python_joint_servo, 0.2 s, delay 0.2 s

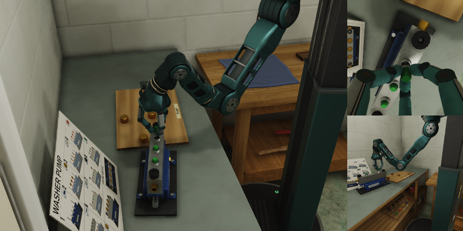R joints -39 34 108 -26 -107 -156, 469 259 178, 0 0 -100, -100 1 0, 12, tips 0 -14 152, 14 8 152, -11 6 152. Torso joints 652. Base. Camera 333 1253 934, 6 -82 -57, -100 -7 -2
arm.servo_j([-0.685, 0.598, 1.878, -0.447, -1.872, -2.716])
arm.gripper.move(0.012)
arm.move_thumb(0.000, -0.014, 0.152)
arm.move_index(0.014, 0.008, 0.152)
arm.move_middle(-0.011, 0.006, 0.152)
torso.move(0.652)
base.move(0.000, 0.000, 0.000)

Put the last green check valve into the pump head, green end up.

arm.servo_j([-0.686, 0.570, 1.861, -0.441, -1.831, -2.696])
arm.gripper.move(0.000)
arm.move_thumb(0.000, -0.005, 0.148)
arm.move_index(0.003, 0.001, 0.145)
arm.move_middle(-0.001, 0.000, 0.146)
base.move(0.000, 0.000, 0.001)
